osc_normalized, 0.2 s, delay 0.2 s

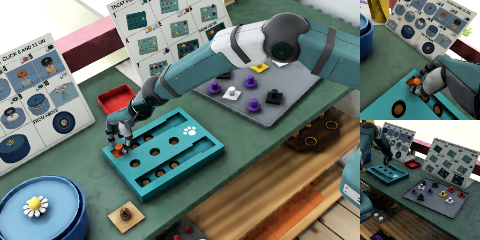R 646 470 874, -10 26 -96, 96 28 -2, 17, tips 15 24 125, 15 69 126, 7 44 74. Camera -222 764 1785, 63 -36 -68, -57 -82 -9

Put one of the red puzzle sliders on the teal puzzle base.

[0.056, -0.249, 0.025, 0.004, -0.002, -0.075, 0.65, 0.000, 0.000, 0.000, 0.000, 0.000, 0.000, 0.000, 0.000, 0.000]
